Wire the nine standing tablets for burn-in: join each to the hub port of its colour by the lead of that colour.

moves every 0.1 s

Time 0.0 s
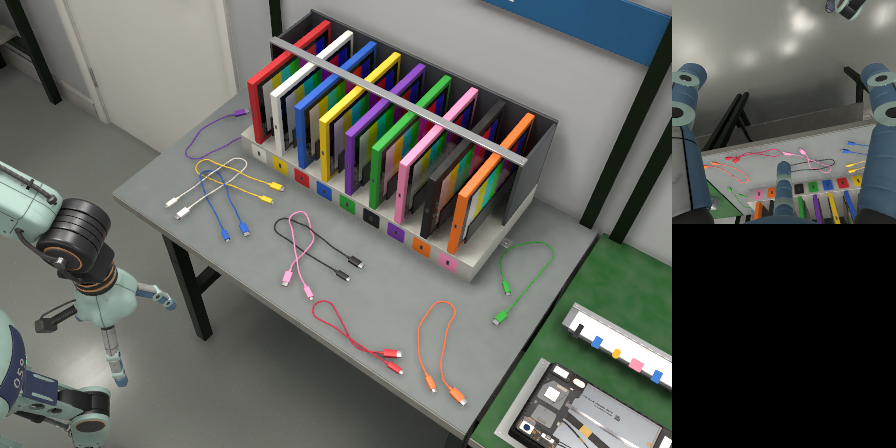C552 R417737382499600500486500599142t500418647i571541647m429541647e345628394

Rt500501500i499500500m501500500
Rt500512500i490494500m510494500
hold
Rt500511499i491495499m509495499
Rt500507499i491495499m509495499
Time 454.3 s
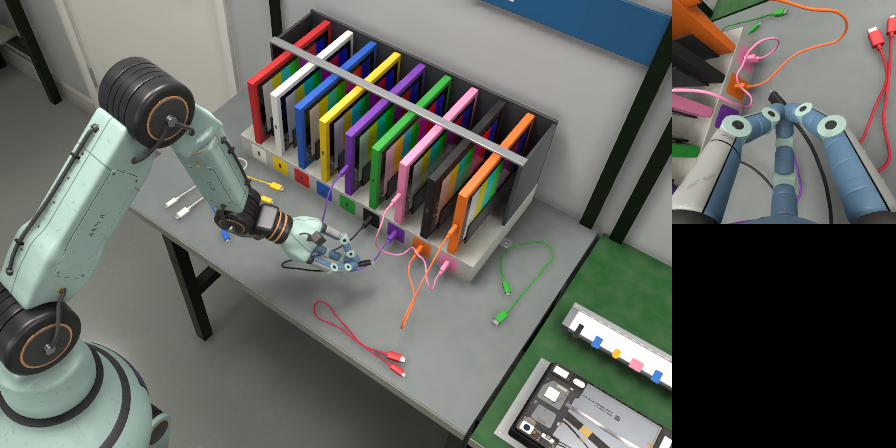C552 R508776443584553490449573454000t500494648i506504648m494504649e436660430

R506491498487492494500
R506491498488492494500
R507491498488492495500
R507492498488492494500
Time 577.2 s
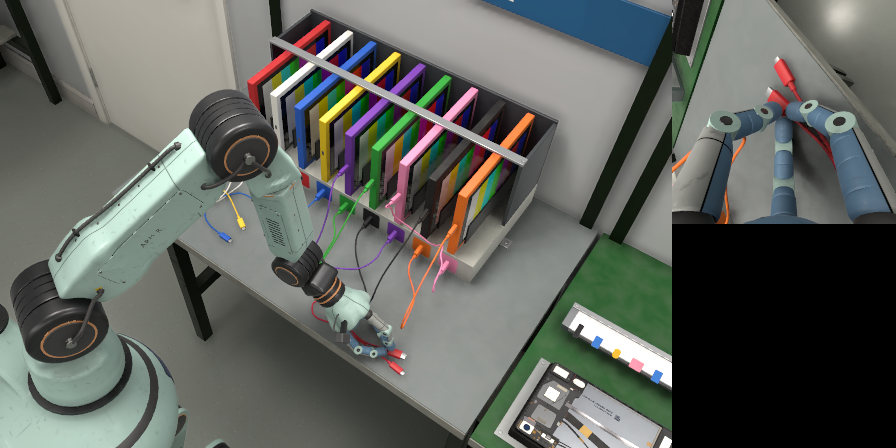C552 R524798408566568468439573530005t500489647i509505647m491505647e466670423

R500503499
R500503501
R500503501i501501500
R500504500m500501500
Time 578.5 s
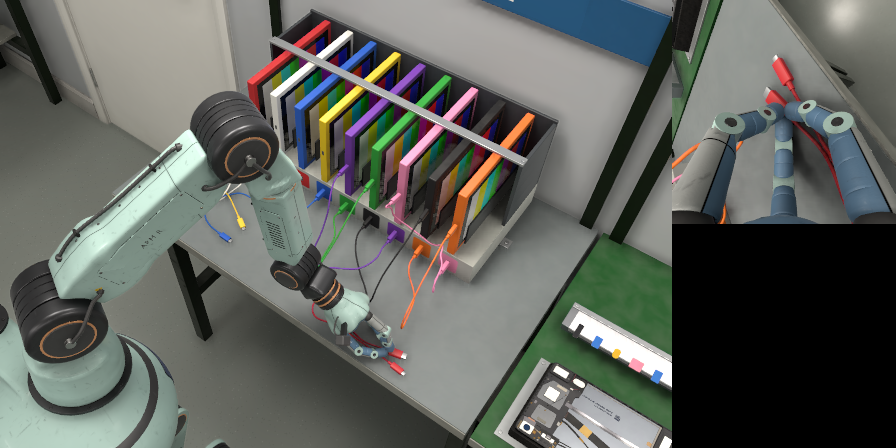C552 R524798407566568469438573529001t500492648i508504647m492504647e467670423

Rt500507499i494497499m506497499
Rt500507499m506497499
R501502500i493497499m507497499
Rt500507497i494498497m506497497
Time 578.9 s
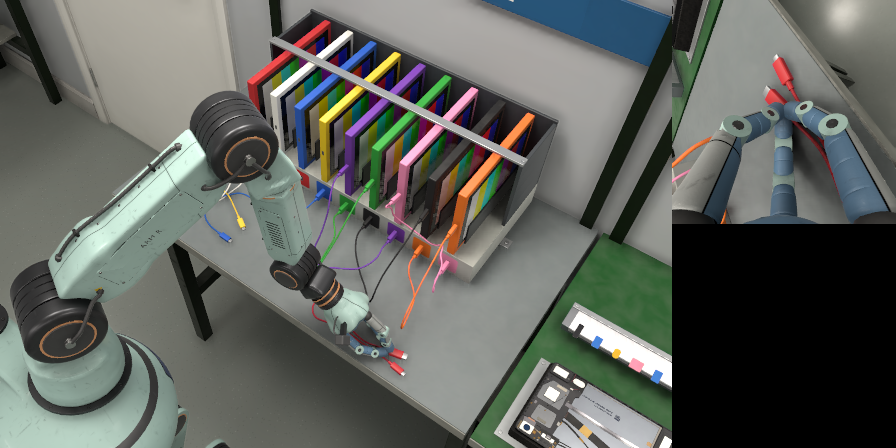C552 R524798408567568469438573529000t500493650i508503649m493503649e466670423

R501503500t500511494i489495494m511494494
Rt500514492i485493491m514493491
Rt500515492i484493491m515492491
Rt500512494i488494493m512494493
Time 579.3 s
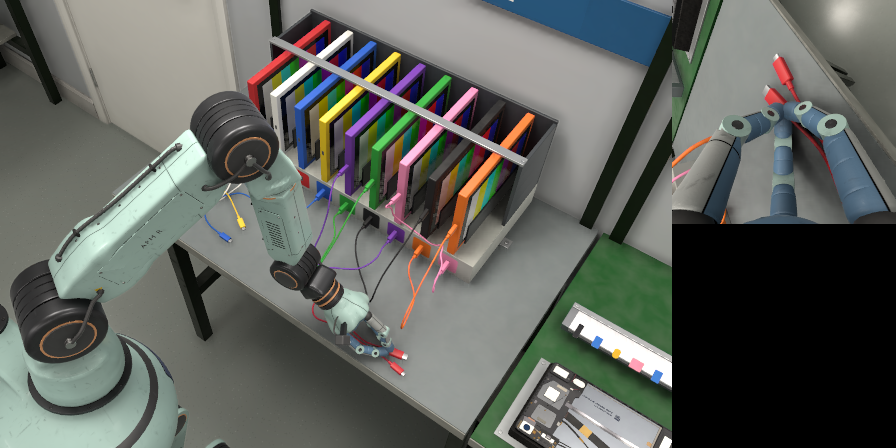C552 R524798408567568469439573529000t500493649i507503648m494503648e467670423

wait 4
R500500499
R500497499
R501492500
R500487500
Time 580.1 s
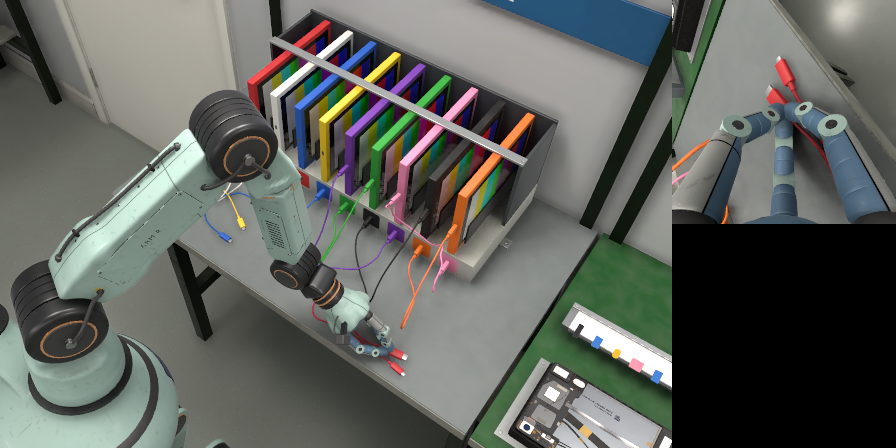C552 R524797407566568469438573529000t500494649i507503648m494504649e466669422

R500483500t500510496i490495495m510494495
R500482500
R500489500
R500496500t500510495i489494494m511493494
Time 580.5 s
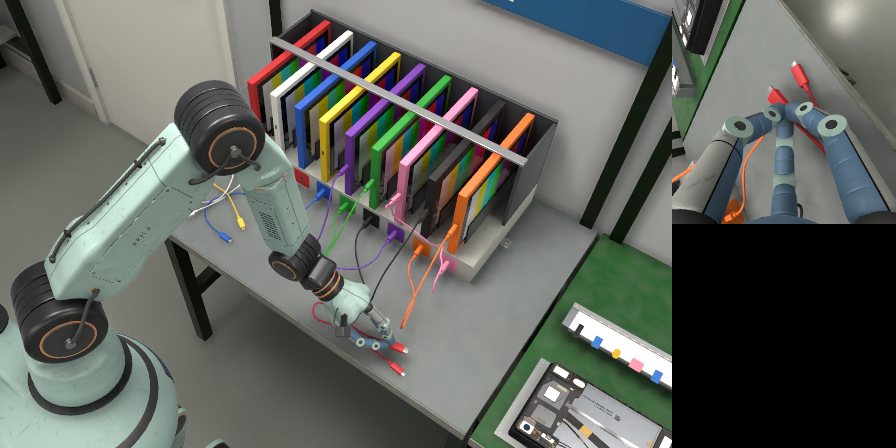C552 R524790407566568469438573529000t500494649i507504649m494504649e462663420

Rt500511494i488493493m512492493
Rt500512494i487492492m513492492
Rt500512493i486491491m514491491
Rt500513493i485491491m515490490
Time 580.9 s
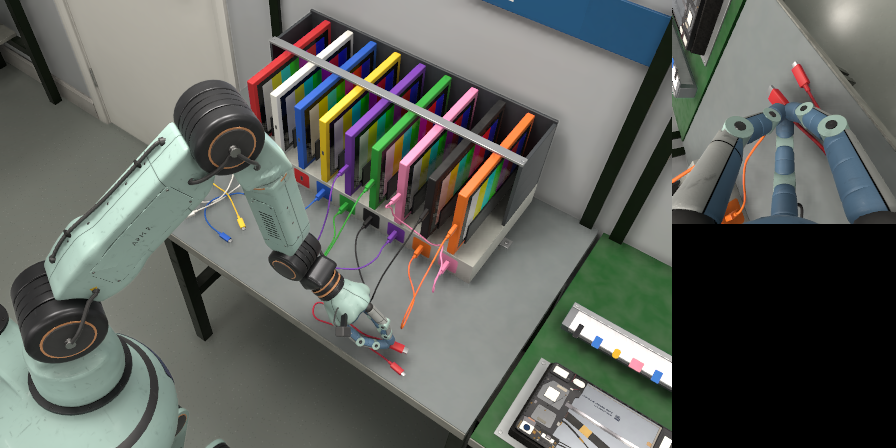C552 R524790407566568469438573529000t500495649i507504649m494505649e462663420

Rt500514492i484490490m516490489
hold
hold
hold
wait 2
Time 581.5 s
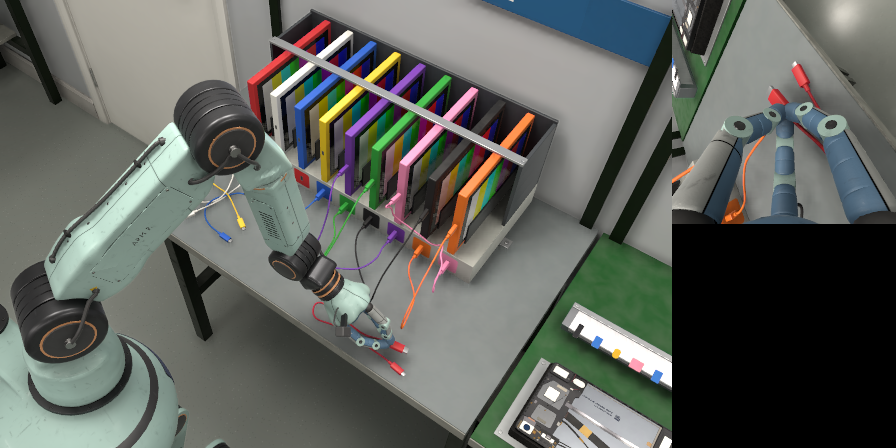C552 R524790407566568469438573529000t500495649i506504649m494505649e462663420

hold
hold
hold
hold
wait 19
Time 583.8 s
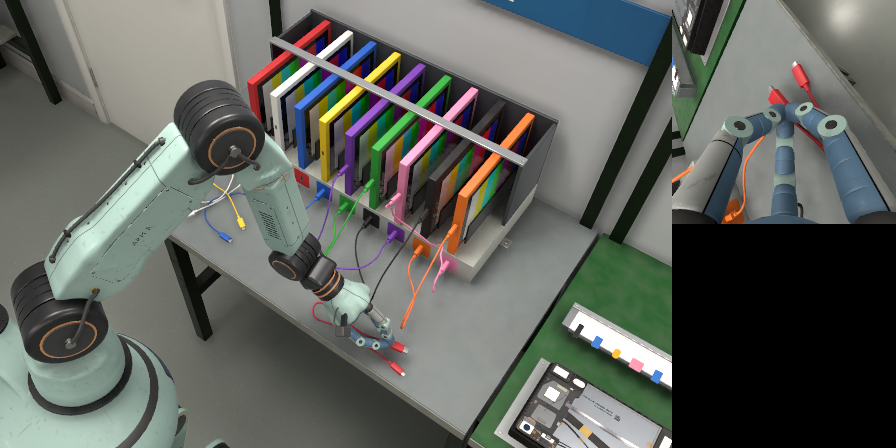C552 R524790407566568469438573529000t500495649i506504649m494505649e462663420

hold
hold
hold
hold
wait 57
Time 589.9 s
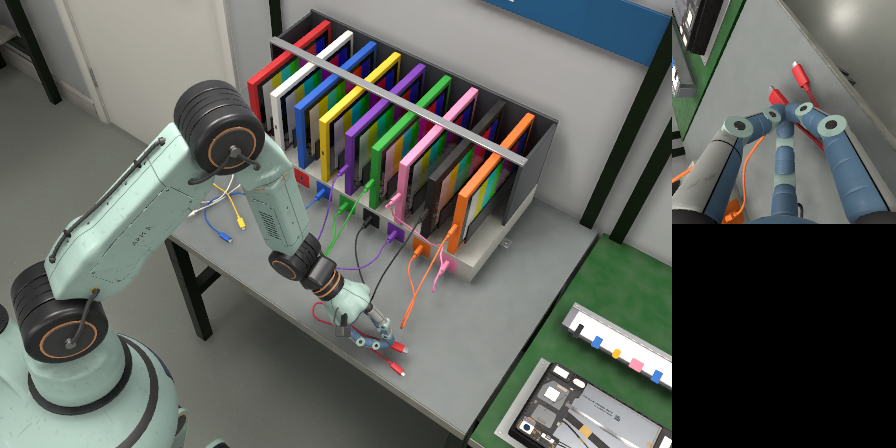C552 R524790407566568469438573529000t500495649i506504649m495505649e462663420

R498492502
R495482504500499499500
R491470507501499497500
R488462509501499496500
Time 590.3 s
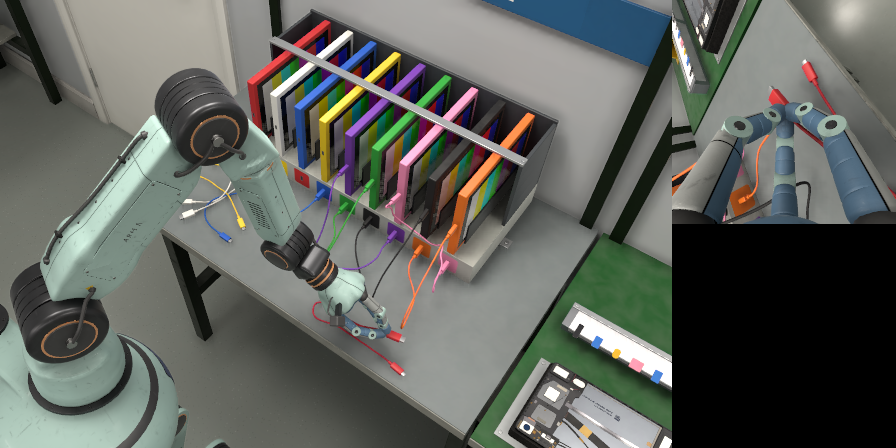C552 R522780410569566471440575529000t500495649i506504649m495505649e457657419

R484458512501498496500
R482460515500498497500
R479462517499498497500
R477464519499498498500
